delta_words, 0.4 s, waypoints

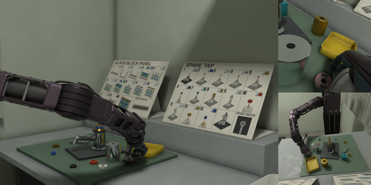R -33 384 1144, -30 94 16, 48 1 88, 17, tips 14 19 91, 14 58 92, 5 38 53, -8 36 47, -18 35 43. Camera 1202, 0 11 99, 100 -1 0

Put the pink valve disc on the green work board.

R down 6 tipaway 0 open 6t500495500i499505500m500500500r500500500l500500501
